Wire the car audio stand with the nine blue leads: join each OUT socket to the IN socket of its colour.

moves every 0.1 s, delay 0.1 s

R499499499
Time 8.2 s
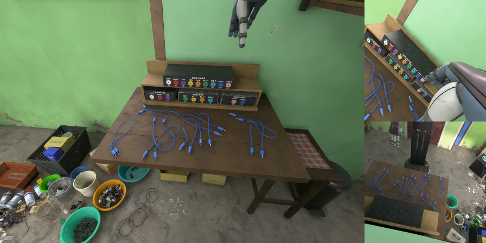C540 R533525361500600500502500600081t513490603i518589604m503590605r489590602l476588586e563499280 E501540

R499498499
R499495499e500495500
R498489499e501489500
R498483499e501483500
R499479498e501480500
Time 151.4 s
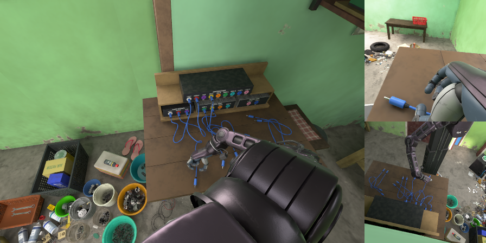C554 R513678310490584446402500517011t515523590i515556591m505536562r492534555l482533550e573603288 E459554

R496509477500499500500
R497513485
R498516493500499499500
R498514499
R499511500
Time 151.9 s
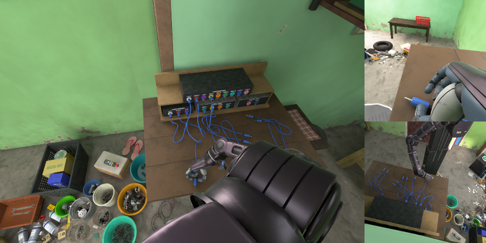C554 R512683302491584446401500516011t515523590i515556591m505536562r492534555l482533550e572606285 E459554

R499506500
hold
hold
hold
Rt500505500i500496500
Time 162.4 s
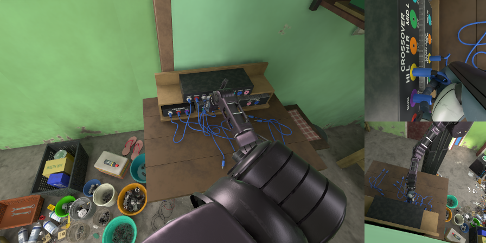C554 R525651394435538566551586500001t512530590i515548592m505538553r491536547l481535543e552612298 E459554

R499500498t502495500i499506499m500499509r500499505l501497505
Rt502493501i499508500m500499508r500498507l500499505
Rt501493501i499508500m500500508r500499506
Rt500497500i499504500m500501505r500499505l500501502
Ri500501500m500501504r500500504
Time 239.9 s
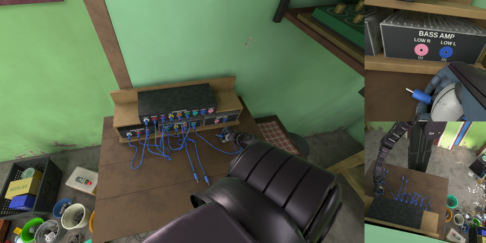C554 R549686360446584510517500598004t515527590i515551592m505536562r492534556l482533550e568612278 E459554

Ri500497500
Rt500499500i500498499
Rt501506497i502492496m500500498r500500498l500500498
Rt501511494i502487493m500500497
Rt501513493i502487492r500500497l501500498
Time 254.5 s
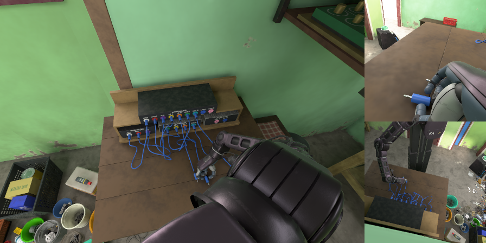C554 R525685305509584446401500483010t515523591i515556592m505537562r491534556l482533550e568604295 E459554

hold
hold
Rm501500500
R499500499
hold
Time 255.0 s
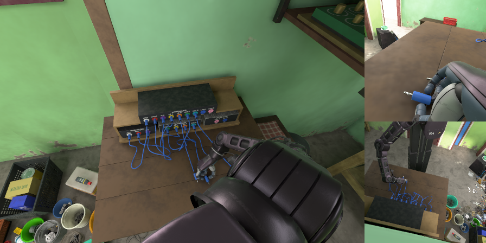C554 R525686305509584446401500483010t515523591i515556592m505537562r491534556l482533550e568604295 E459554

hold
Rt500505500i500495500
hold
Ri501495500m499500500
Rt500500499i501495500
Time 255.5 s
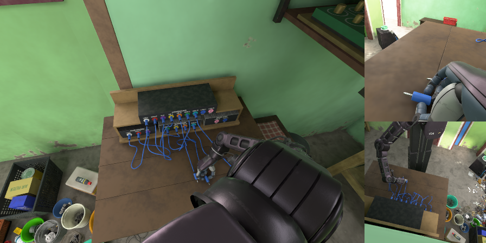C554 R525686305509584446401500483005t515527591i515551592m506537562r491534556l482533550e568604295 E459554

Rt500497500i501495500
Rt500500499i500497499
Rt501508497i501493496m500500498r500500498l501500499
Rt501514494i502489493m500500497l501500498
Rt502515493i503488492r500500497
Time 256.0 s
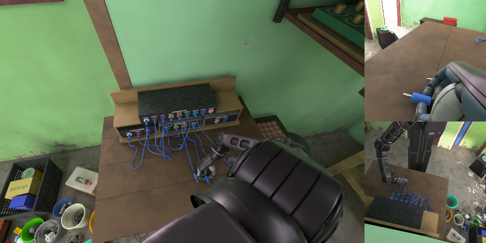C554 R525686305509584446401500483002t515527590i516547591m505536561r491534555l482533549e568604295 E459554

Rt501510496i502491496m500500497l501500498
Rt501506498i501495498r500500498l501500498
Rm500500497r500500498
Ri499494497r500500498l500500498
Rm500500497r500500498l500500498
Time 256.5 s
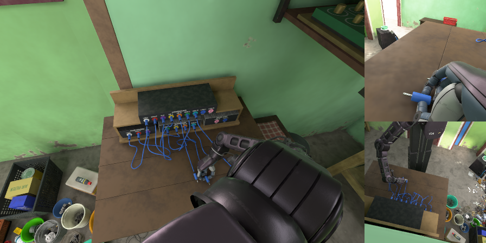C554 R525686305509584446401500483002t515528591i516547592m505537557r492534552l483533546e568604295 E459554

hold
Rm500500498r500500498l500501498
R500499500500501499500
R500492500500502499500m500501499r500501498
R501483502500504499500
R502474505501511499500
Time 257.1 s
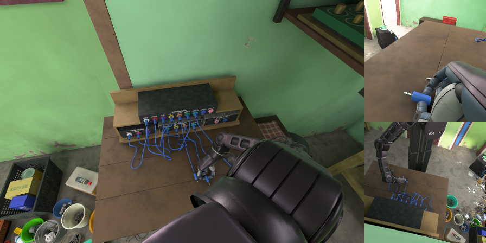C554 R525684305509584446401501485002t515528591i516547592m505537553r492534549l482534543e571602295 E459554

R504468509501518497500
R506466512501524496500t500508496i501493496r500501499l500501499
R508466515500529495500t500509496i501491496e531460498
R508468516499531495500t501510495i502490495e527459498
R508470516499531495500t502512494i502489494r500501499e523460498
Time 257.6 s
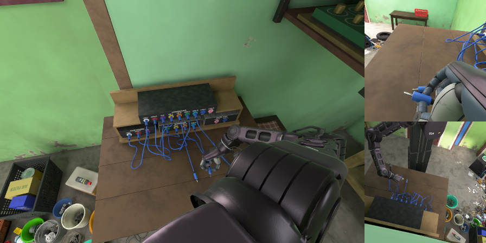C554 R528668311494584447403508522002t514528591i515547592m505537553r492535548l482535543e586584294 E459554

R508472516499532495500t502513493i502488492e520461496
R508475515498532495500t503514493i500487492
R508477515498532496500e514470491
R508480514497532496500i502488492e514489475
R509482515496532496500e514504461
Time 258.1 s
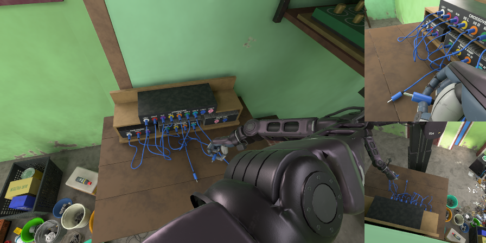C554 R531654320472584454431516570002t514528590i516547592m505537553r492536547l482535542e594568289 E459554

R509485516496533496500t502512494i502489494e510514458
R509489515496533497500t502511495i501490495e504520462
R508492516496533497500t502509495i500492495m500500499e499530459
R508495516495533498500t502507497i499494496e490542457
R507499516495533498500t503507497i500493496e483545464
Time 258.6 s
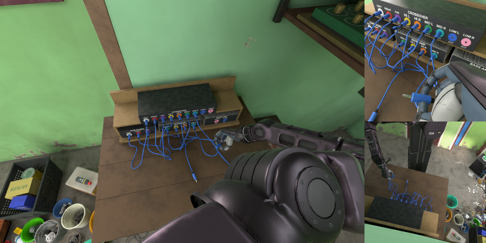C554 R536648328455583469480525595002t514528590i515547592m505538553r492536547l482535542e595580268 E459554

R507503515494534499500i501494497e481540475
R507506515495533499500t502508496i501492496
R508510516495532500500t501507497i501493496
R508512516495532501500
R507516515495533501500
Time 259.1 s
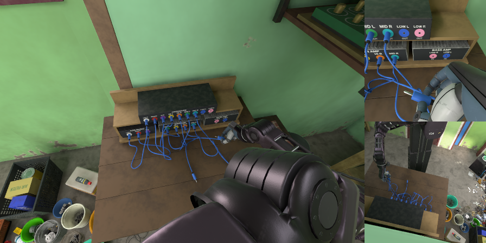C554 R540650337443582491535534587002t515528590i515547592m505537552r492536547l482535542e585598259 E459554

R506518515495533502500e475527500
R506520515496532502500t501508497i501492496e474525504
R506521515496531503500t502510496i502491495e471525505
R506523516496532503500t501511495i502490494e466527506
R506523517497532504500t502512494i503489493e464525509
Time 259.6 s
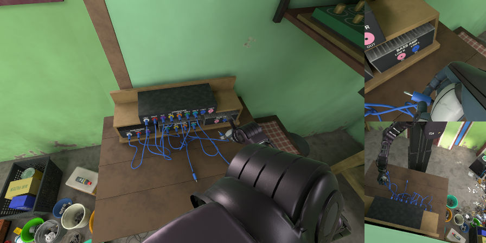C554 R544661346441579518574543552002t515528591i516547592m505537552r492536547l482535542e570612260 E459554

R505524519498532504500t502513493i502487492e463524513
R504525521498530504500t502514493e464520518
R500525527499522502500i503487492e469514527
R496522532499511501500
R495514531500504500500
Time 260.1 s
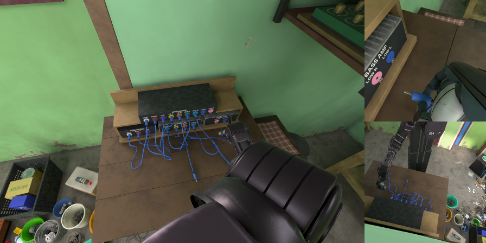C554 R547673358450576541586550512001t515528590i515547592m505537552r492536547l482535542e554621272 E459554

R496506524
R497501513
Rt502510496i502491495
R499499499t501506498i501494497
hold
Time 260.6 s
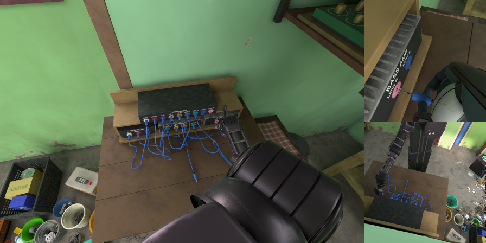C554 R545676366451576542586550510002t515528591i517547592m505537552r492536547l482535542e552621278 E459554

Ri500493496
Rt501507497
R499500500
R498503503
R497506507
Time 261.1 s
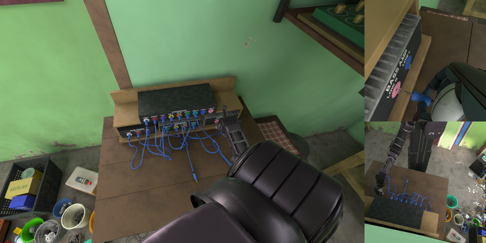C554 R545676367451576542586550510002t515528591i515547592m505537552r492536547l482535542e551621278 E459554

R497505509
R498502507
R499499504
R499497501
R499496500
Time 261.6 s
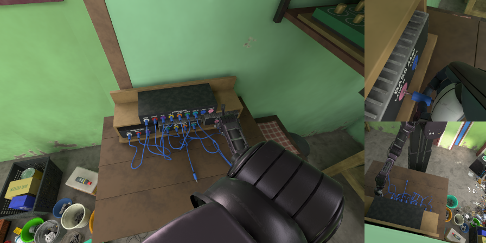C554 R545678370451576542586550510002t515528591i515547592m505537552r492536547l482535542e550620281 E459554

R499496501t501509496i502491495
R499498502t501507497i501493496
R498500503
hold
hold
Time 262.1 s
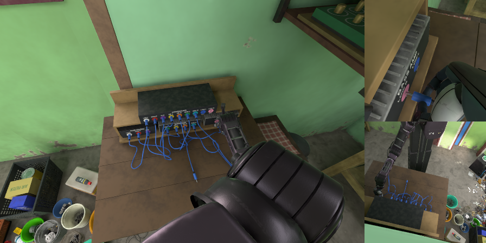C554 R545677370451576542586550510002t515528591i515547592m505537552r492536547l482535542e550620282 E459554

R499498502504504500500t502509496i502491495
R498497505507508501500t502514493i503487492m500500501l500500501
R496497508506507501500t503520488i504482487r500500501
R495498511503503500500t504522486i505480484
R495499513t504524483i505478482
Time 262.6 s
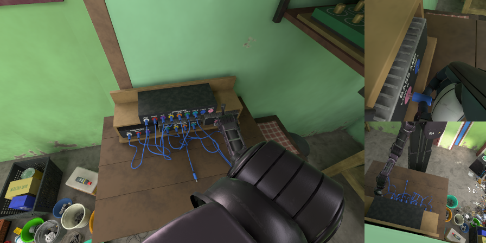C554 R544676373454573550586550507001t513529590i516547591m505537553r492536547l482535543e547621282 E459554

R496498514r500500499
Rt506523484l500500499
hold
R498499503
R500499498
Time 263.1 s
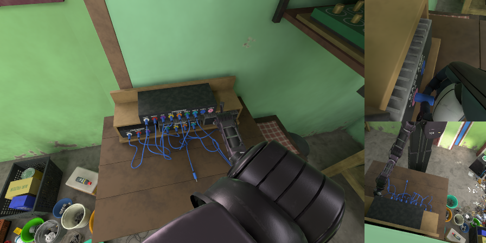C554 R544676375455573551587550506000t512530589i516547591m505537553r492536547l481535542e546621285 E459554

R500500497
hold
hold
R499499499t505520487i504480486m500501499
Rt504516491i503484490m500501498r499501499l500501499
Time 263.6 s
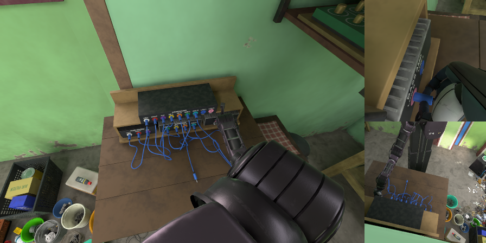C554 R544676373454573551587550507000t513529590i516547591m505538553r492536547l481535542e547621282 E459554

Rt504514492i503486492m500500499r499501500l500501500
Rt502507496i501494496m500499504r500498502l500500501
R499500499t501498500i499505499m500499506r501497505l501497505
Rt501494501i499508500m500499509r501497506l501497506
Rt501494501i499508500r500499508l501498506
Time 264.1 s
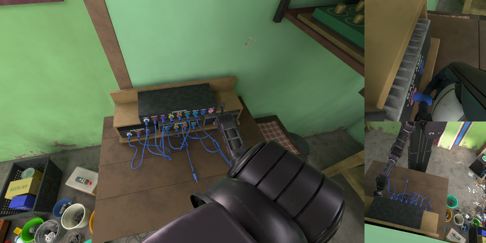C554 R544676373454573551587550507005t514527591i515551591m505537558r492533551l482533546e547621282 E459554

Rt501496500m500500505r499501506
Ri500502500r499501505
Rt500500499m500500503
Ri500499500m500501503
Rm500501504
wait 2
R502496495500499500500r500501500
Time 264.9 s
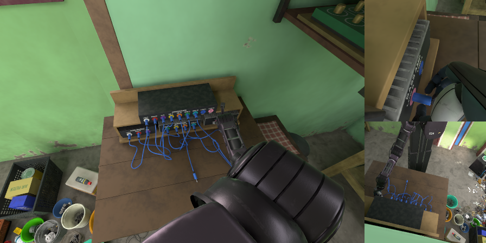C554 R544676374454573551587550507010t514523590i514555591m505536562r491534557l482532550e547621282 E459554

R507487487500498500500r500501499
R511481477501492500500m500501501r500500499e527496475
R514480467500484499500m500500499
R514484466500475498500m500500498r500499499
R511490472500469496500
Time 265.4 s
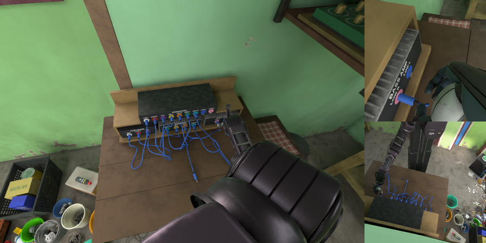C554 R549669363448574543585548520011t514523590i514555591m505537564r491534556l482532550e561618270 E459554

R507495480501465495500
R505497484501464495500
R505498486502464496500
R505499486502463496500e536465510
R504499486503463496500e531465514
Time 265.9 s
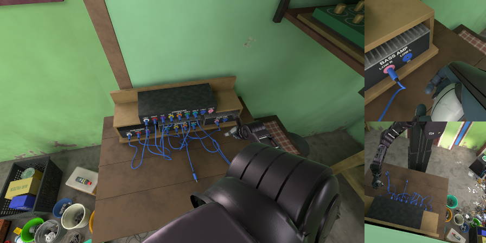C554 R552667353438577513565542563011t514523590i514555591m505537562r491533556l482532550e576607267 E459554

R503499487504464496500e525468516
R503500488505464496500e517474516
R503500488505464497500e510482514
R502499487505464497500
R501500487505464498500
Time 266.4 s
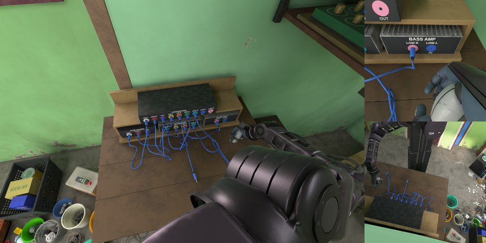C554 R555667345448582478511532594011t514523590i514555591m505537562r491533556l482532550e588592275 E459554

R501500486505463499500
R501500487506463500500
R502500487506464500500
R502501486506464501500
R502502485505463502500
